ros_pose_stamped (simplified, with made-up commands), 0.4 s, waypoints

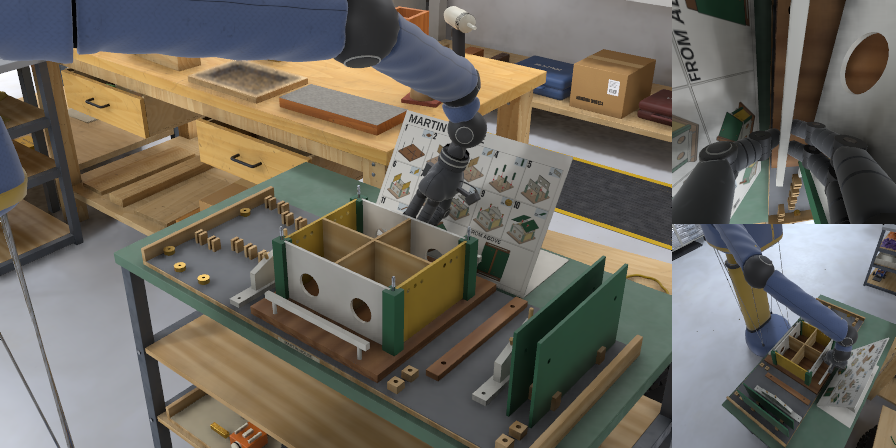R 916 -289 86, -18 29 -94, -98 -10 15, 6, tips 0 -14 176, 15 14 178, -15 14 178. Base. Camera -242 -1312 968, 58 65 -49, 73 -68 -3
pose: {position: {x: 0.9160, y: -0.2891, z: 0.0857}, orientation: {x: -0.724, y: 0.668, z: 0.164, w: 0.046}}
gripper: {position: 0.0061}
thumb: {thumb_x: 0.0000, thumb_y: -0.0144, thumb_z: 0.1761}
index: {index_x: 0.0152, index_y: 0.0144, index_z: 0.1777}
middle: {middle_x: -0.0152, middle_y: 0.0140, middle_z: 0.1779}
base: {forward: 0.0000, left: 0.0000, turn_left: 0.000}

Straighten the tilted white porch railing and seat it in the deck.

pose: {position: {x: 0.9166, y: -0.2889, z: 0.0815}, orientation: {x: -0.724, y: 0.667, z: 0.171, w: 0.036}}
gripper: {position: 0.0000}
thumb: {thumb_x: 0.0000, thumb_y: 0.0041, thumb_z: 0.1679}
index: {index_x: 0.0152, index_y: 0.0010, index_z: 0.1720}
middle: {middle_x: -0.0152, middle_y: -0.0002, middle_z: 0.1718}
base: {forward: 0.0000, left: -0.0001, turn_left: -0.001}
